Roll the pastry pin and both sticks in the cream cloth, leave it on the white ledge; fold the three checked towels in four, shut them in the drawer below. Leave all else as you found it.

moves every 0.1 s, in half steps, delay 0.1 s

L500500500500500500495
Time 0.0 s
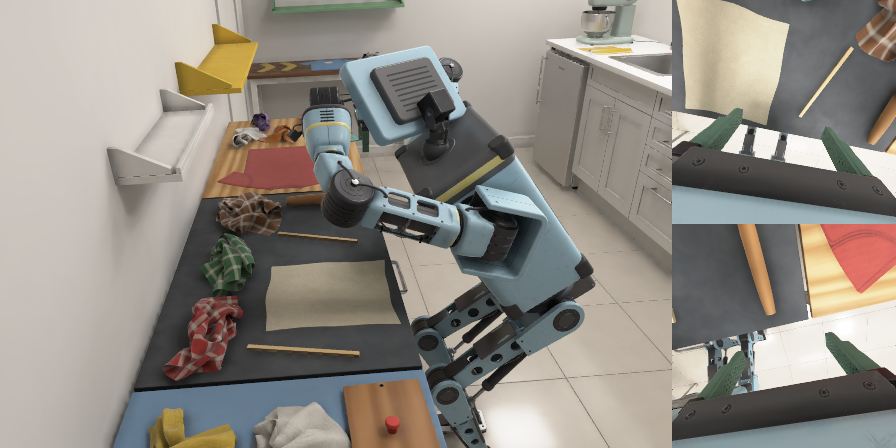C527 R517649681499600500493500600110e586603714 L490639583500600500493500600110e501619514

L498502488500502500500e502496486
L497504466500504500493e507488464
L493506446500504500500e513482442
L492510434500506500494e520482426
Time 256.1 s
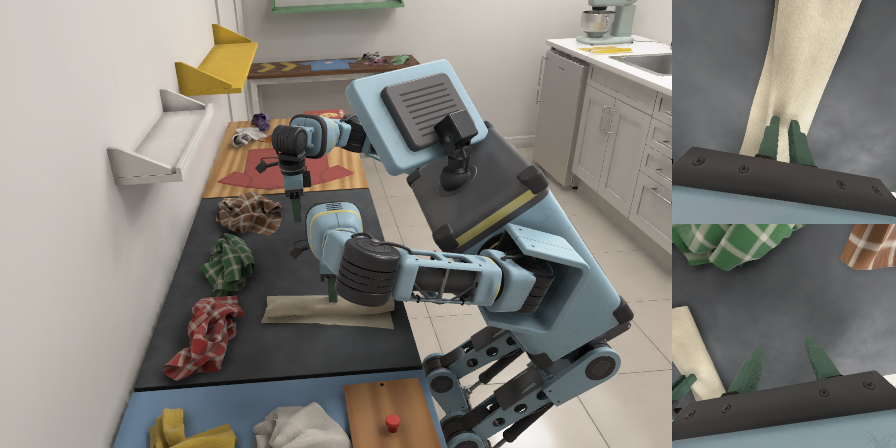C527 R468663583502600500493500600056e509626645 L492686520500600500502500600014e509620444

L500504492
L500502492
L500502492
L500502492
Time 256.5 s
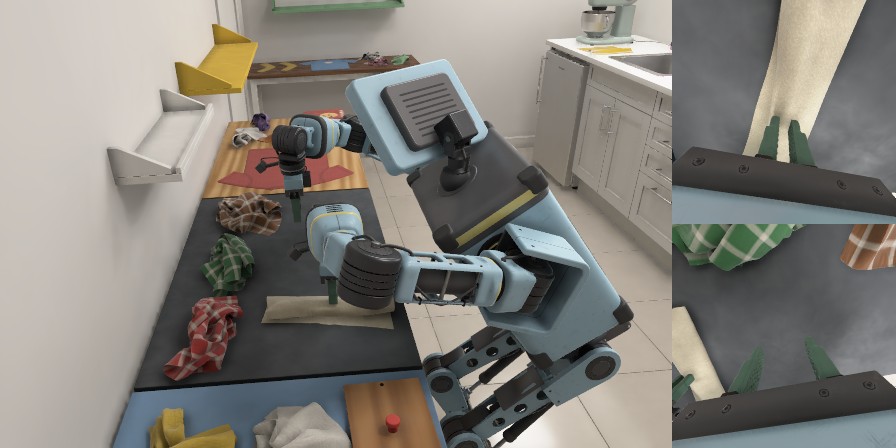C527 R468663583502600500493500600056e509626645 L492686518500600500502500600014e509620443

L500504490
L500504490
L498504490
hold
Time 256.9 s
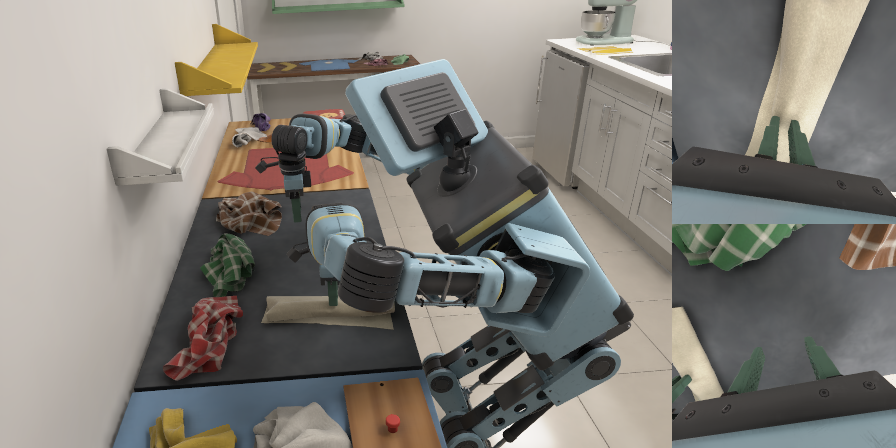C527 R468663583501600500493500600056e509626645 L492686516500600501502499600014e510621441

hold
hold
hold
L500504496
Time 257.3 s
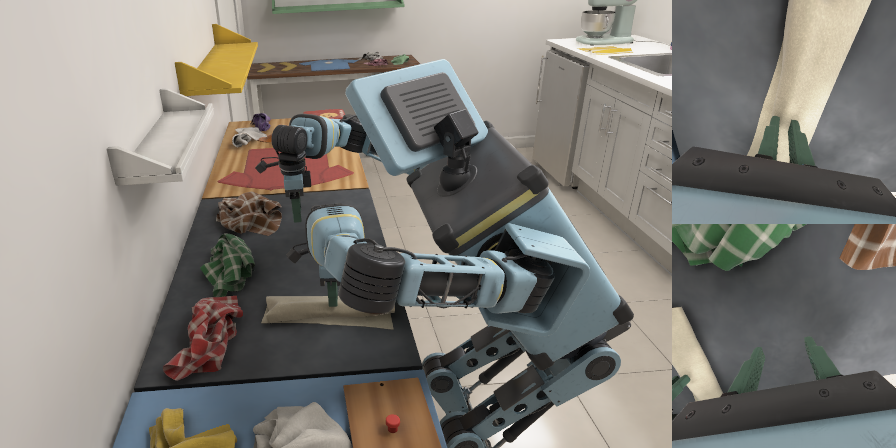C527 R468663583501600500493500600056e509626645 L491686516500600501502499600014e510621441

L500504492
L500504490
L500504490
L500504490
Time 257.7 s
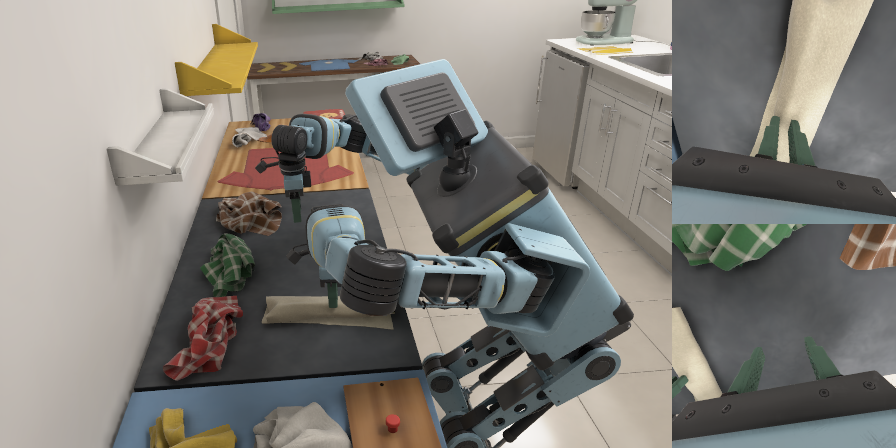C527 R468663583501600500493500600056e509626645 L491686514500600500502500600014e511621439

L500502492
L500502492
L500502492
L500502492
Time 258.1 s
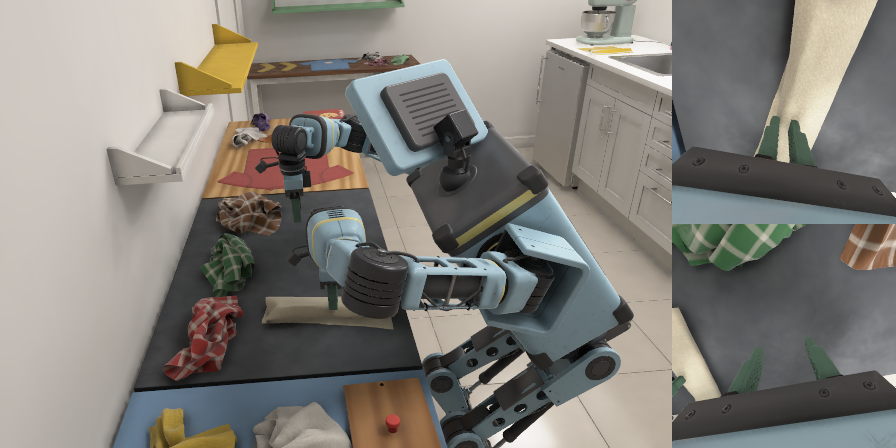C527 R468663583502600500493500600056e509626645 L492686512500600500502500600014e512621437

L498502492
L498504490
L500504490
L500504490
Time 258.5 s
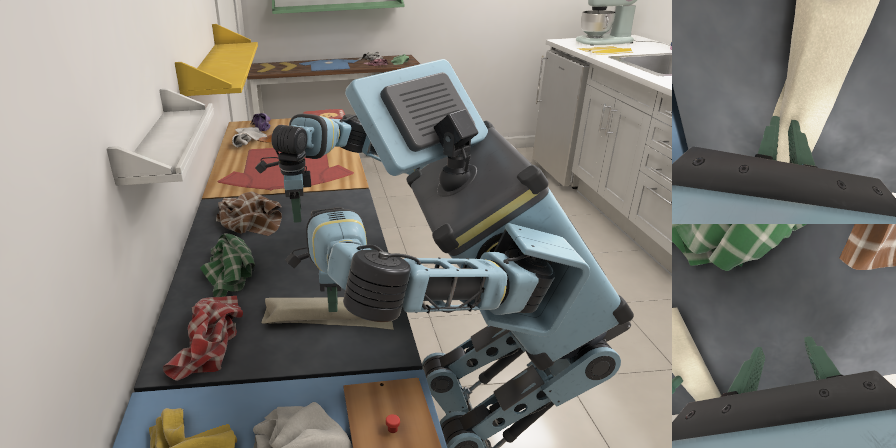C527 R468663583501600500493500600056e509626645 L491686510500600501502499600014e512621436

L500504490
L500504490
L500504492
hold
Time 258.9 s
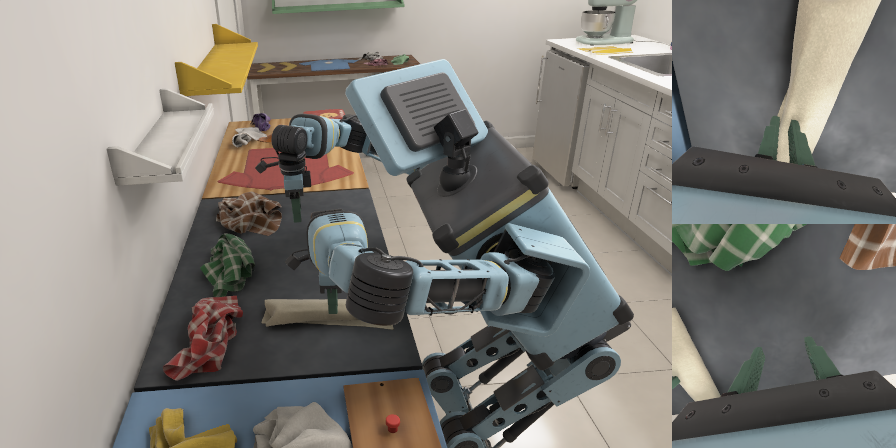C527 R468663583501600500493500600056e509626645 L491686509500600501502499600014e513622434

hold
hold
L500494502
L500488506
L500490516
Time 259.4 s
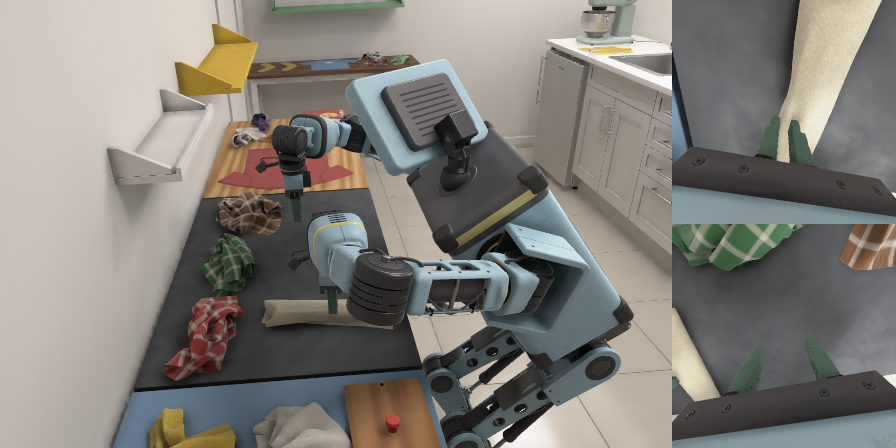C527 R468663583502600500493500600056e509626645 L491685509500600500502500600014e513621435

L501494526
L501498532
L501500530
L501504522
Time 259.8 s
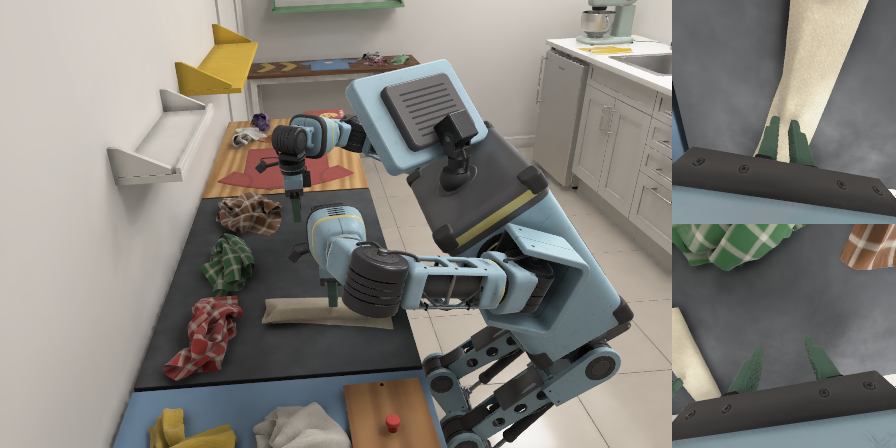C527 R468663583502600500493500600056e509626645 L492684515500600500502500600014e510621440

L500506510
hold
L498502500
hold
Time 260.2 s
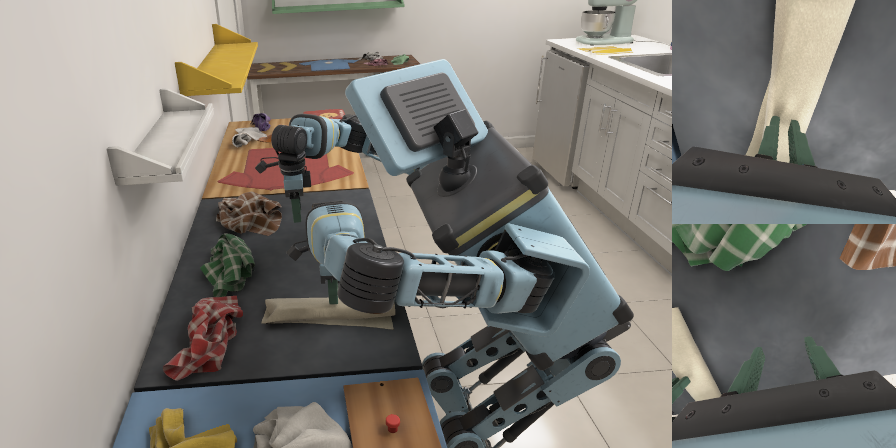C527 R468663583502600500493500600056e509626645 L492685517500600500502500600014e510621441

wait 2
L502504500
L502506500
L500508500
L500508500
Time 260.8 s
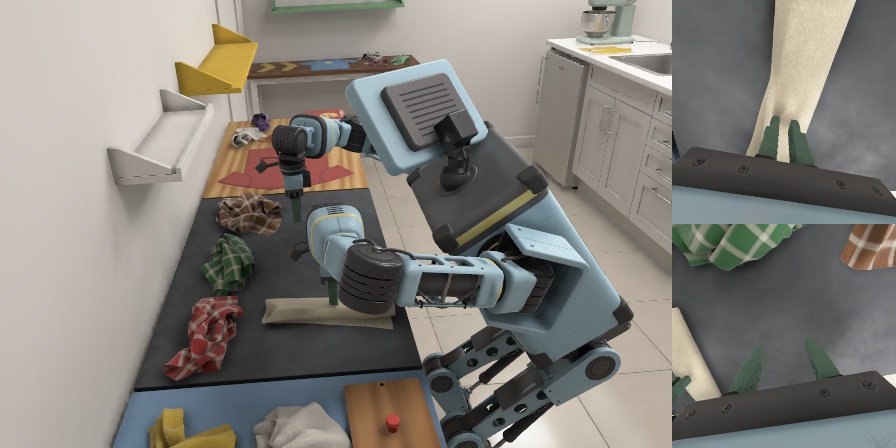C527 R468663583502600500493500600056e509626645 L492686517500600500502500600014e510622441

L500500500
hold
hold
hold
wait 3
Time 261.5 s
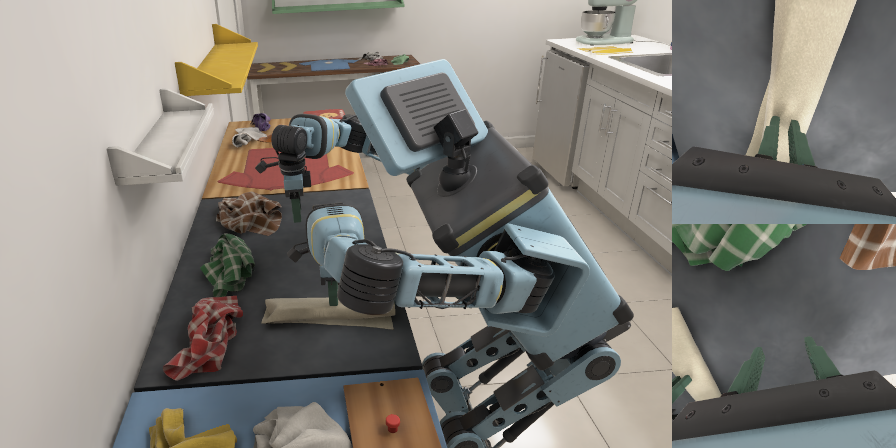C527 R468663583502600500493500600056e509626645 L492686517500600500502500600014e510622441

hold
L500502500
L500504498
L500504494
L500504492
L500504490
L500504490
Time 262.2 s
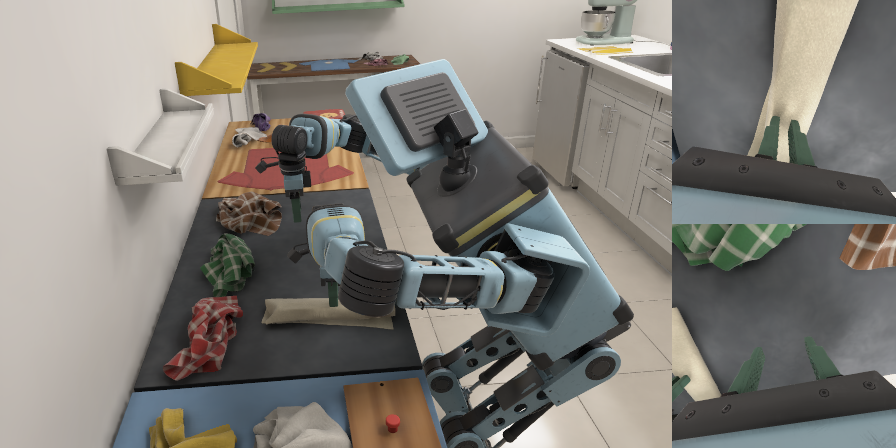C527 R468663583501600500493500600056e509626645 L492686515500600500502500600014e510622440

L500504490
L500504490
L500504490
L500504492
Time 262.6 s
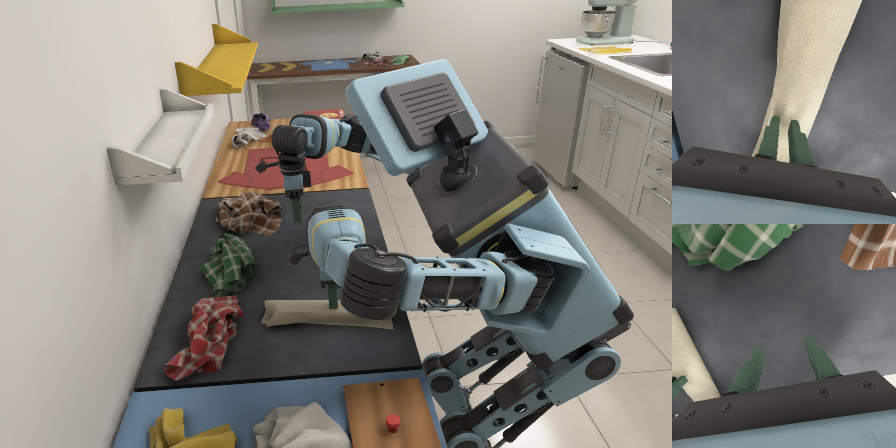C527 R468663583502600500493500600056e509626645 L492686513500600500502500600014e511622438

L500504492
L500504492
L500504490
L500504490
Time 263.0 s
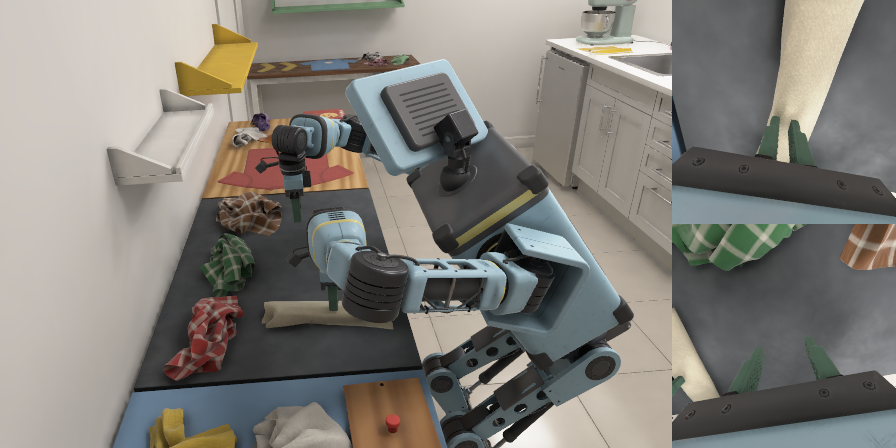C527 R468663583501600500493500600056e509626645 L492686511500600500502500600014e512622436

L500504490
L500504492
L500504492
L500504490
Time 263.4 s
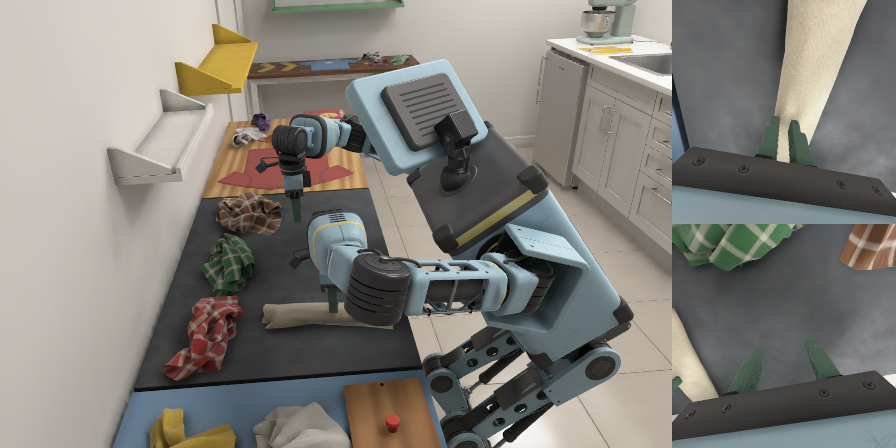C527 R468663583501600500493500600056e509626645 L492686510500600500502500600014e512623435

L500504490
L500504490
L500504490
L500504490
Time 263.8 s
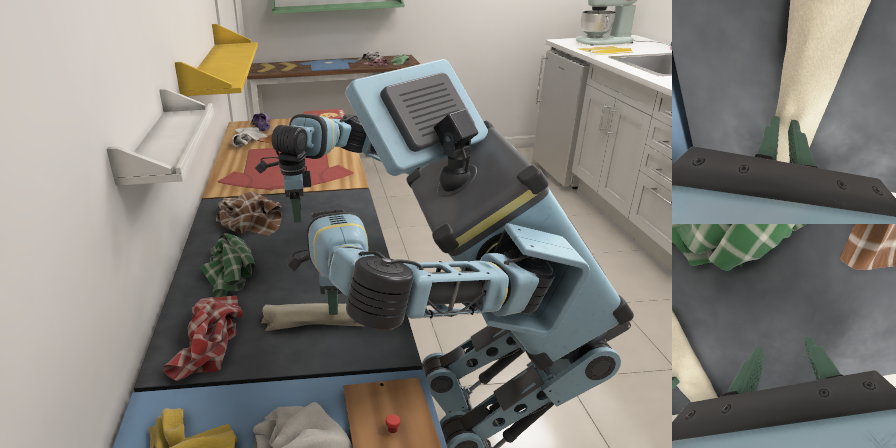C527 R468663583501600500493500600056e509626645 L492686508500600501502499600014e513623433

L500504490
L500504490
L500504490
L500504490
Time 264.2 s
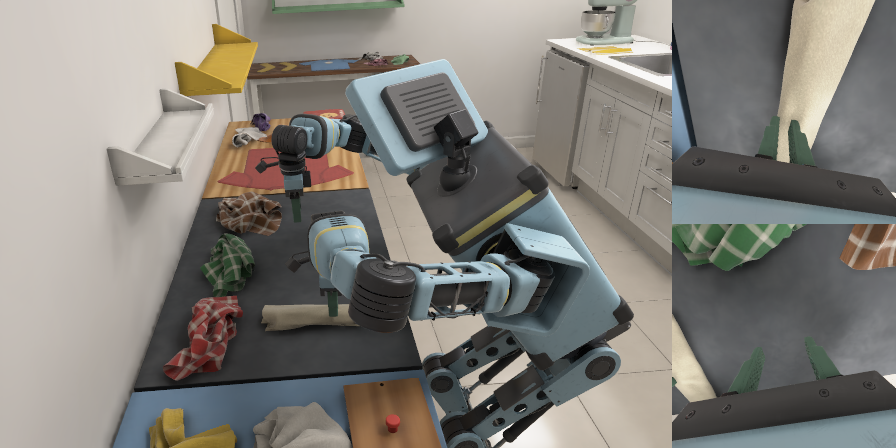C527 R468663583501600500493500600056e509626645 L492686506500600501502499600014e514623431

L500504490
L500504490
L500504492
L500504492
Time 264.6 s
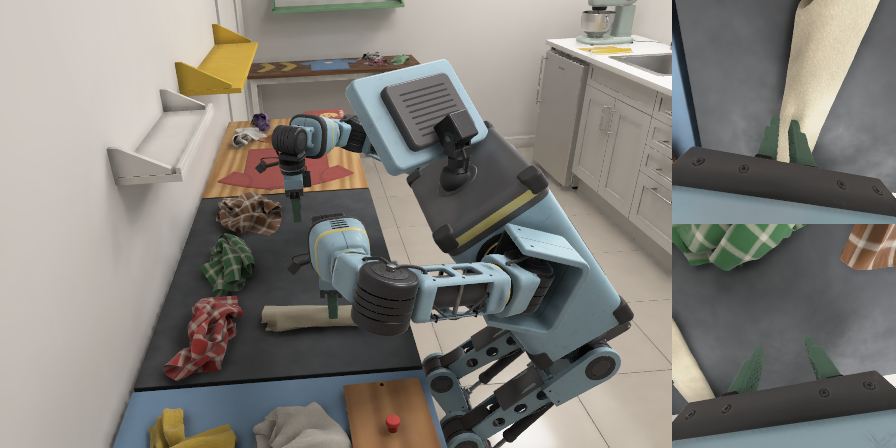C527 R468663583501600500493500600056e509626645 L492686504500600501502499600014e515623430

L500504490
L500504490
L500504492
L500504492
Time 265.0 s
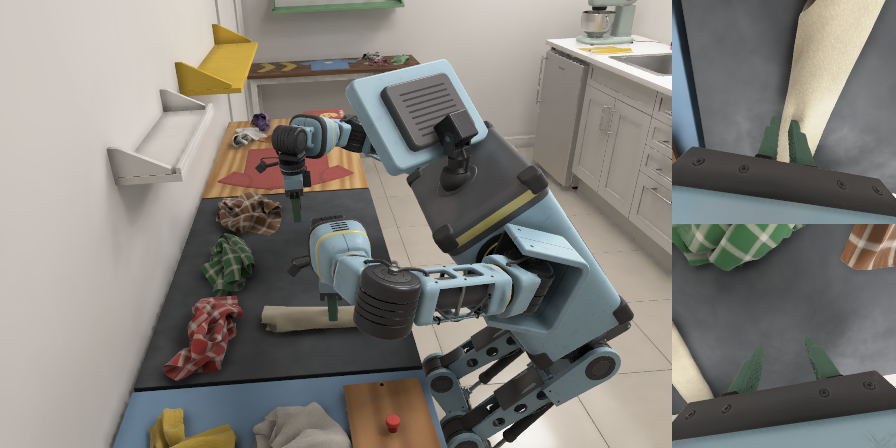C527 R468663583502600500493500600056e509626645 L492686502500600500502500600014e516624428

L500502492
L500502492
L500502492
L500502494
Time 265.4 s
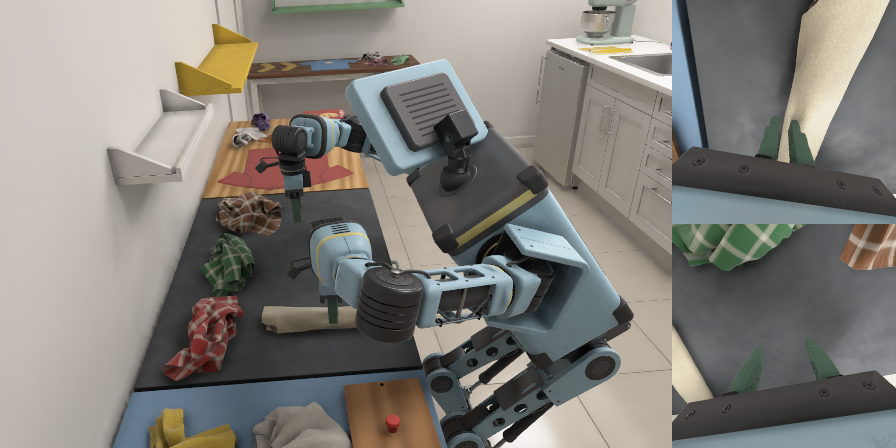C527 R468663583502600500493500600056e509626645 L492687500500600500502500600014e517624427

L500500496
hold
hold
R502500498500500500504 L500496500500500500506
R506500482 L500476496
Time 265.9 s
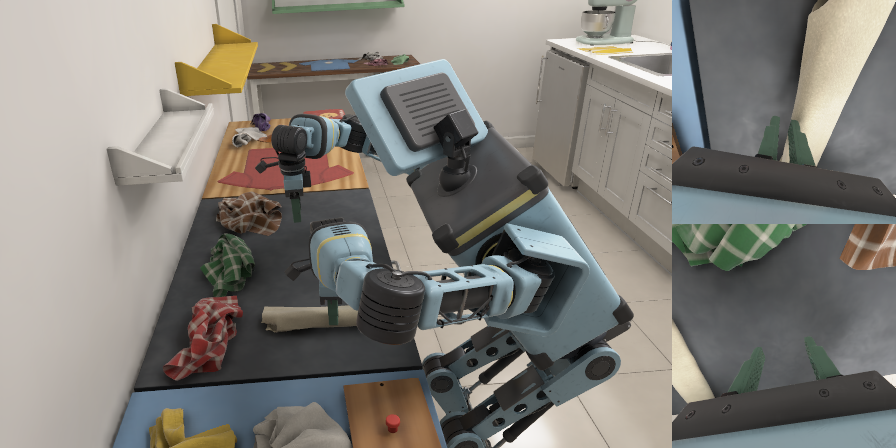C527 R468663583502600500493500600056e509626645 L492687500500600500502500600014e517624426

R515500464500500500509 L500456488500500502504
R521502451 L503452478500498502500
R523504441500502502506 L503460468500494500504
R526506429498502502500 L505466460500494498500
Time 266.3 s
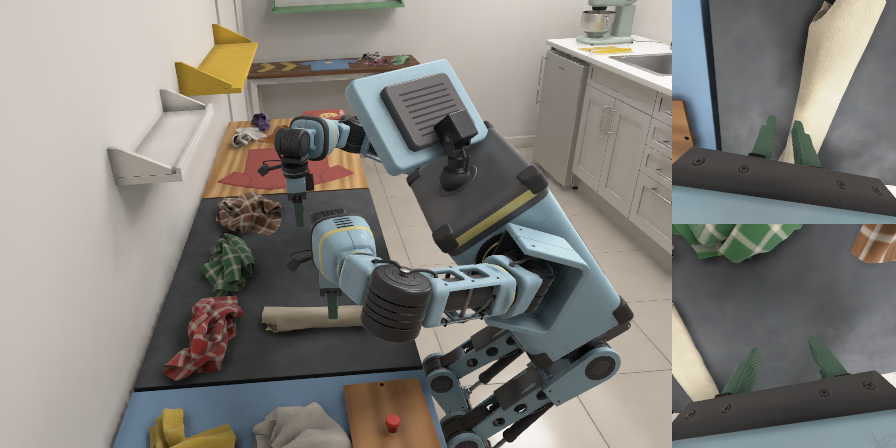C527 R471663575501600500493500600072e505625639 L492678496499600500501500600027e521621423

R528508421498502502506e479488453 L507468450500494500504e535490465
R530510417e477486447 L509470444500494500500e541492461
R532510413498502500506e477490441 L509472442498494500504e541496461
R530514413498502500500 L509474444498494500500e539498465
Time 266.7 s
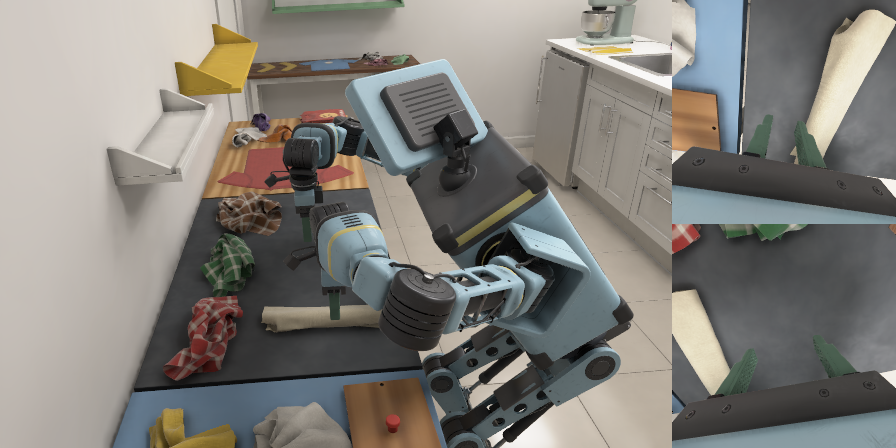C527 R478665557501600500495500600084e500623627 L493671485499600500496500600035e529620414

R526514415498502502503 L509472444e539500467
R524518415498502502500 L509470448500498500500e539500469
R522522413498502500503 L509468450500498500500
R522528409 L509466450
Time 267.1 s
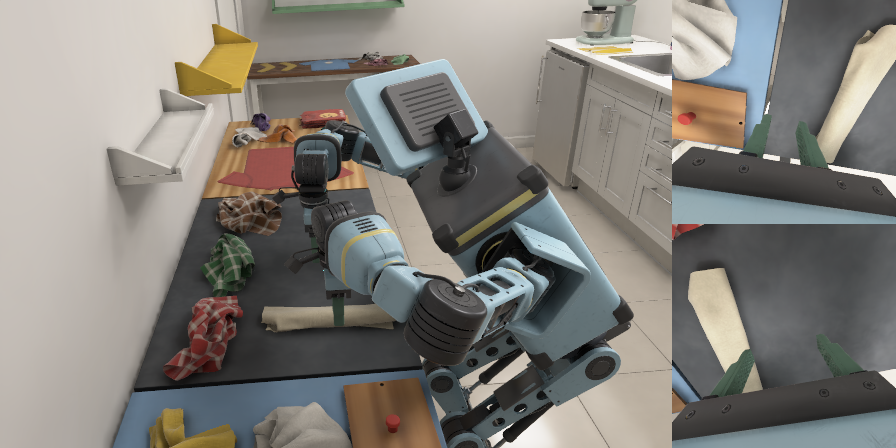C527 R484669538500600499497501600090e496623611 L495664473499600500493500600035e538620407

R522534407500502502503 L509464450500498500503
R520536410 L511466452
R518536418498500500503 L511470456
R514530436498500500500e501510442 L509476466
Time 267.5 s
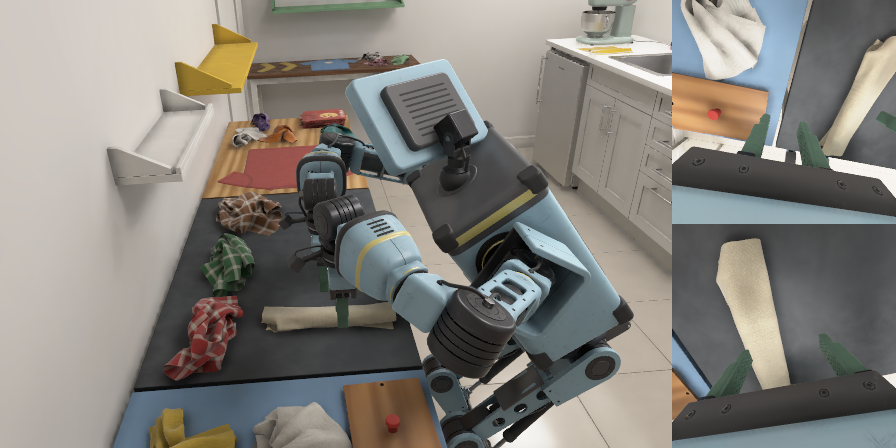C527 R489677516500600499498501600096e494626593 L498656461499600500493499600038e545621402

R509522454e503502456 L505482478e516494494
R505510476 L502490488
R502504492
hold
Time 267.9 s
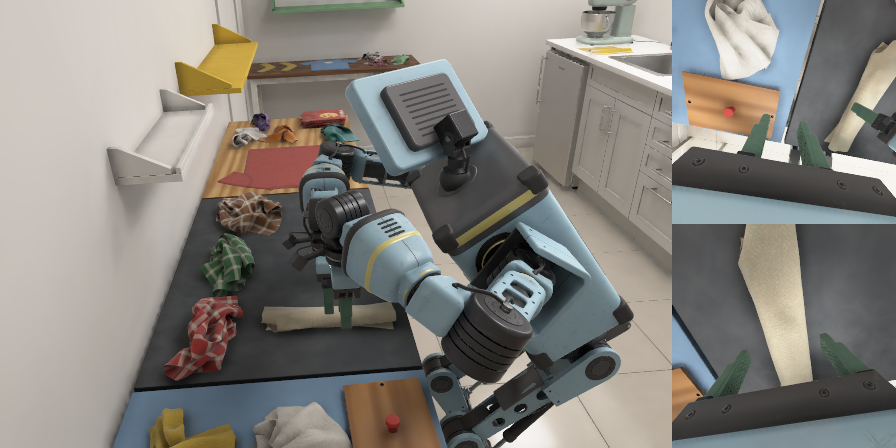C527 R490680509500600498498502600096e494627586 L499653458499600500493500600038e548620401

hold
R496520504500502500500
R494538506
R494530504502502500500
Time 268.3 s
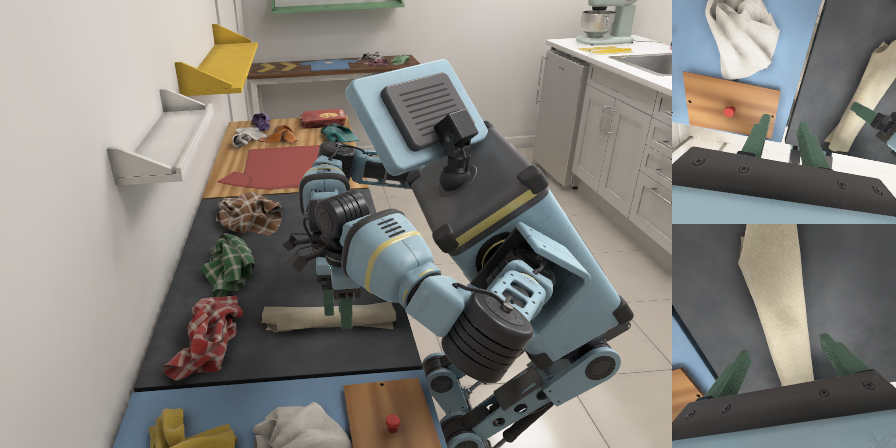C527 R490683510500600498499502600096e494629587 L499654458499600500493500600038e548620401

R498510502
hold
hold
hold
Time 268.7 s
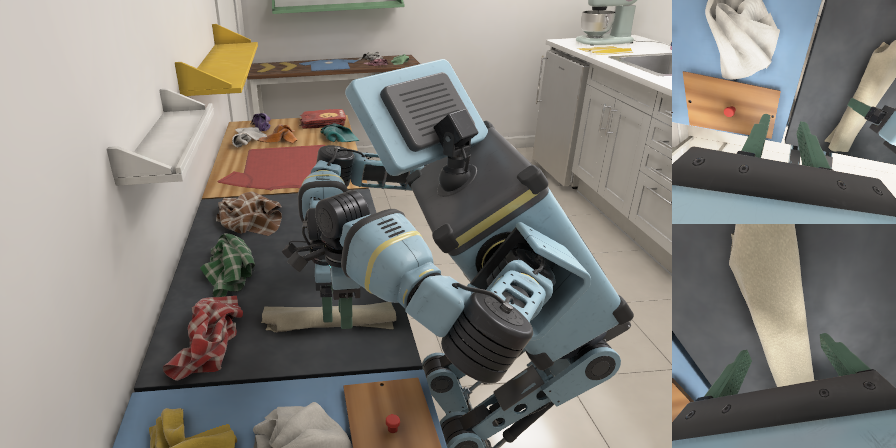C527 R489685510500600499499501600096e494630587 L499654458499600500493500600038e548620401

R500504500
R500510500
R500512500
R500510500498500500500
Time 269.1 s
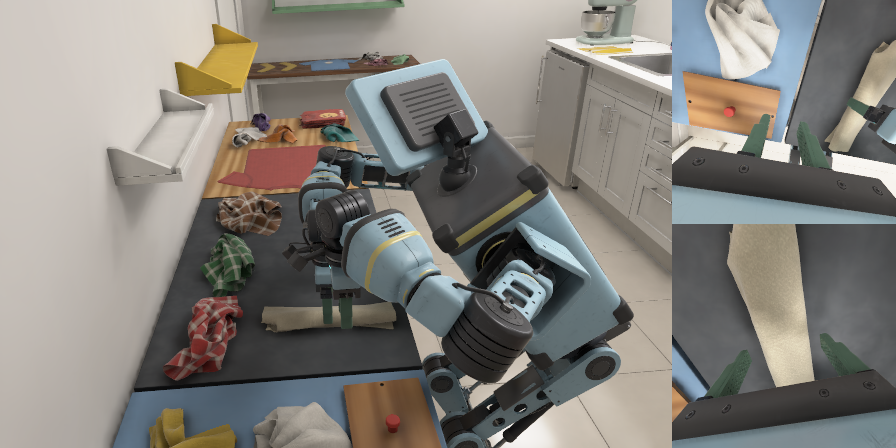C527 R489687510500600499499501600096e493631587 L499654458499600500493500600038e548620401

R500510500
R500512500
R500512500
R500510500
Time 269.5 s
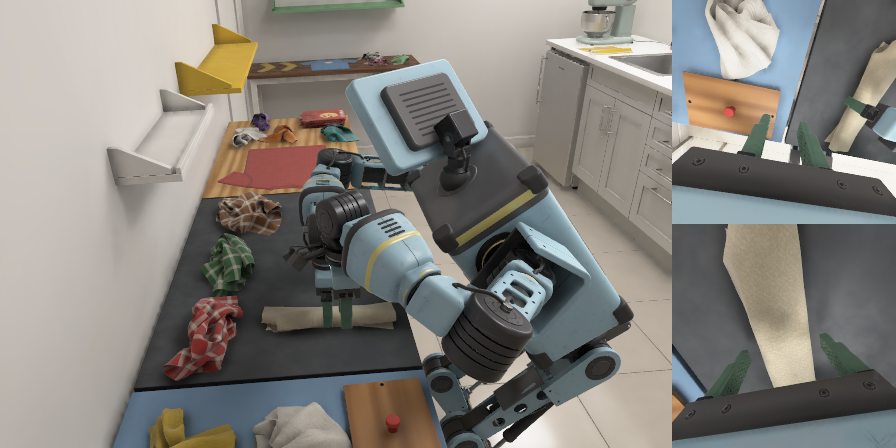C527 R489690510500600498499502600096e493632587 L499654458499600500493500600038e548620401

R500510500
R500512500
R500512500
R500512500
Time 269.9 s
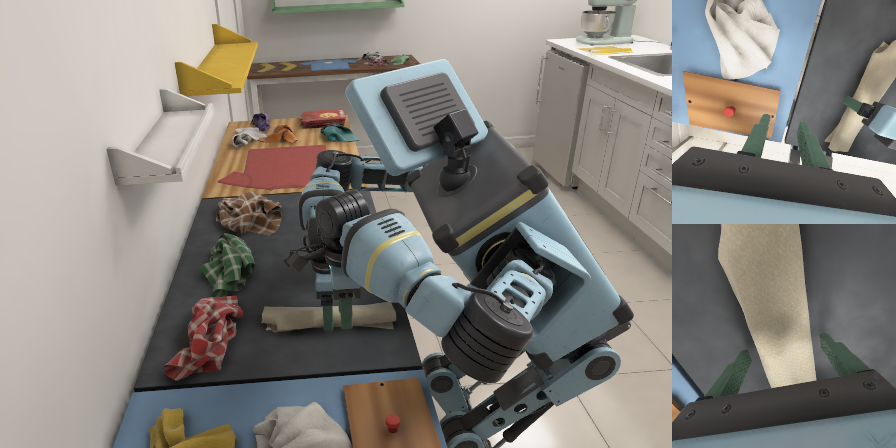C527 R489692510500600498499502600096e493634587 L499654458499600500493500600038e548620401

R500512500
R500510500
R500508500
R500506500
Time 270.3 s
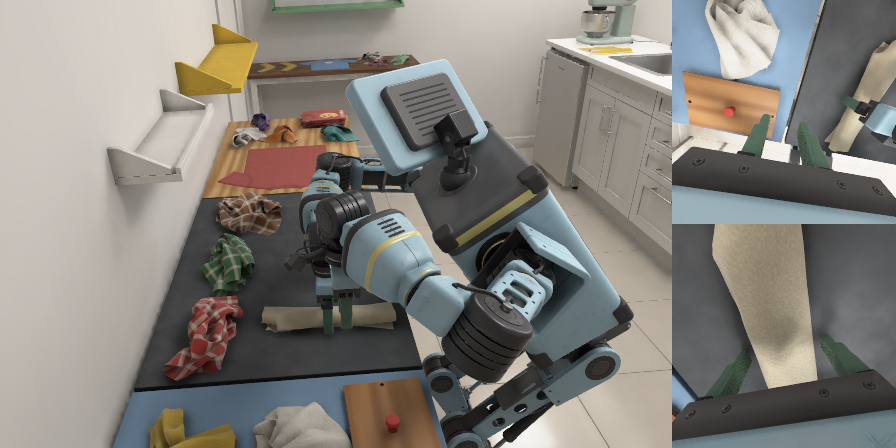C527 R489694510500600498499502600096e493635587 L499654458499600500493500600038e548620401

hold
hold
R500500500500500500494
hold
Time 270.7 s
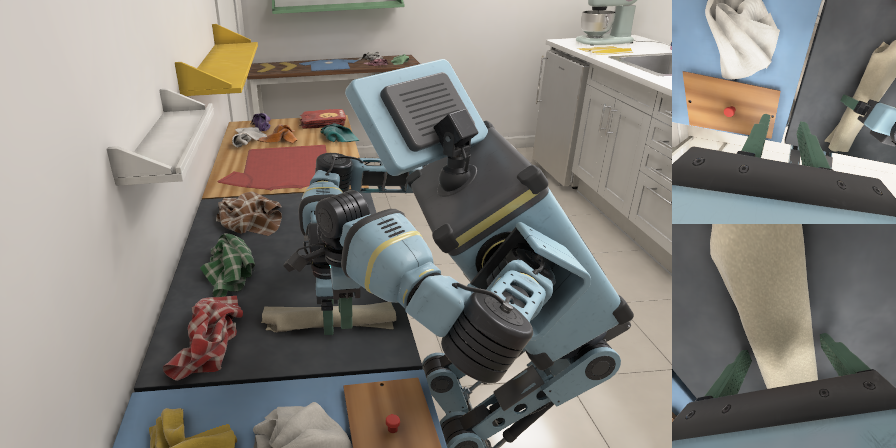C527 R489695510500600498499502600094e493635587 L499654458499600500493500600038e548620401

R500500500500500500494
R500500500500500500496
R500500500500500500494
hold
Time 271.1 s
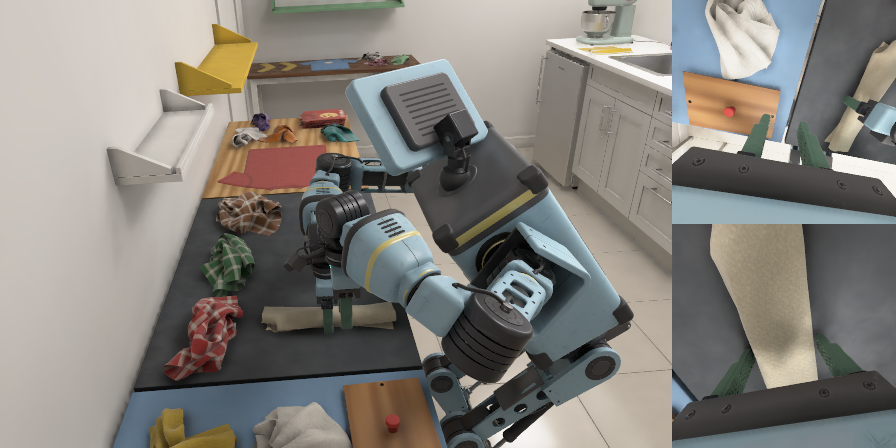C527 R489695510500600498499502600082e493635587 L499654458499600500493500600038e548620401

R500500500500500500494
hold
R500500500500500500494
hold
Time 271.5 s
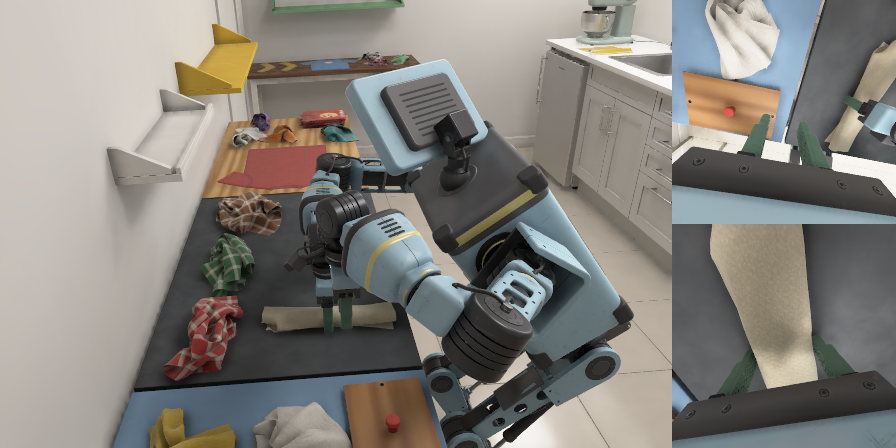C527 R489695510500600498499502600070e493635587 L499654458499600500493500600038e548620401

R500498500500500500497
hold
R500500500
R500500500500500500494
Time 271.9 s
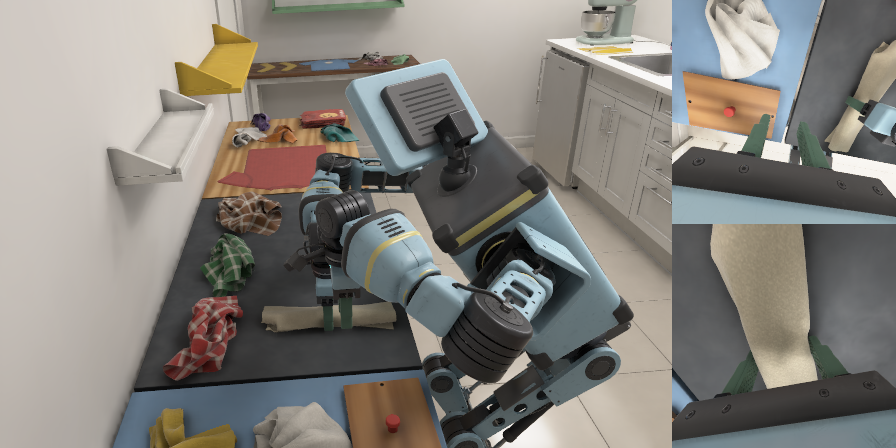C527 R489695510500600498499502600067e493635587 L499654458499600500493500600038e548620401

hold
hold
hold
R500500500500500500494
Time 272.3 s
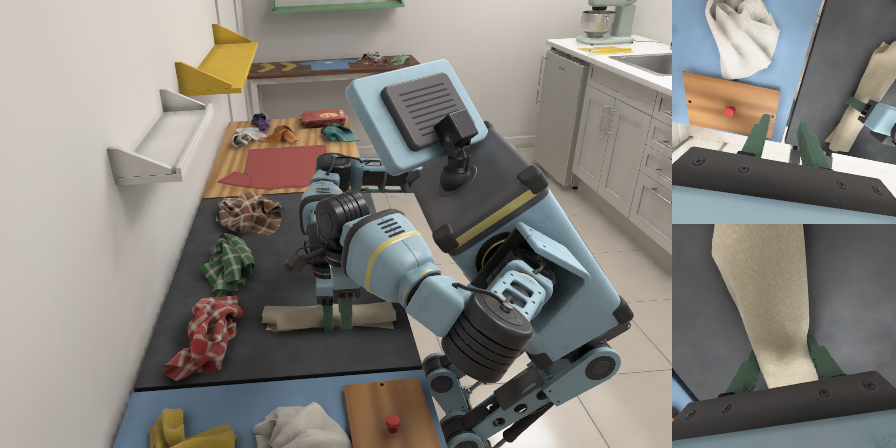C527 R489695510500600498499502600061e493635587 L499654458499600500493500600038e548620401

hold
R500502500500500500497
hold
hold
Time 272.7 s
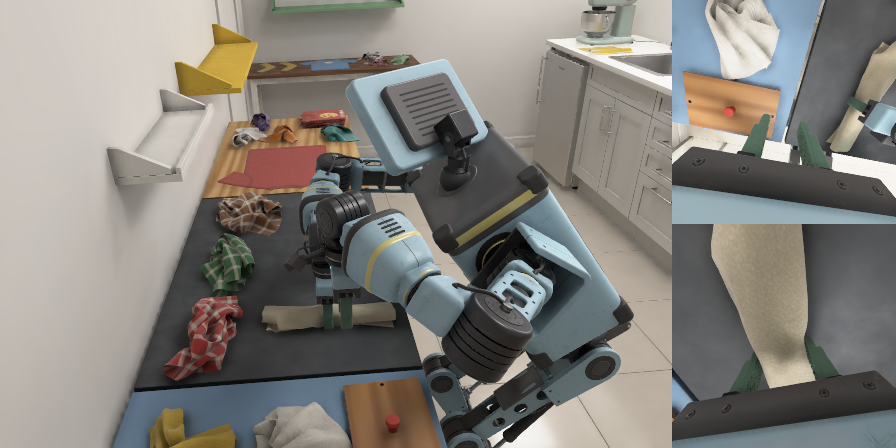C527 R489695510500600498499502600055e493635587 L499654458499600500493500600038e548620401

R500500500500500500494
hold
R500502500500500500497
hold
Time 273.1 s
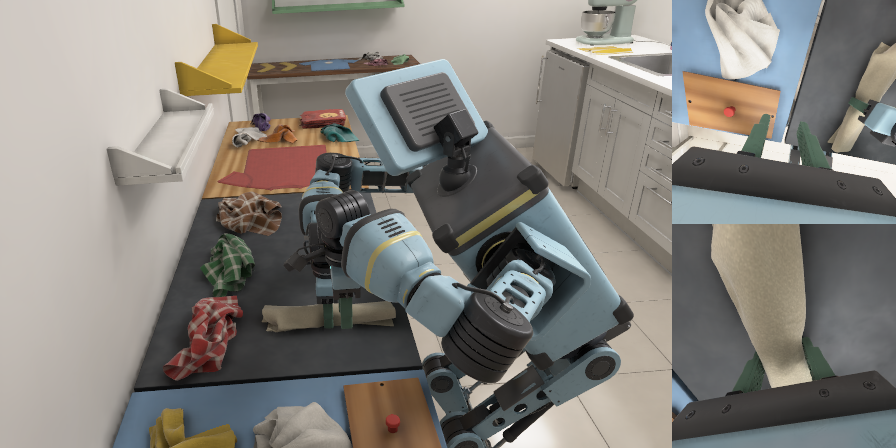C527 R489695510500600498500502600046e493635587 L499654458499600500493500600038e548620401

hold
R500500500500500500494
hold
hold
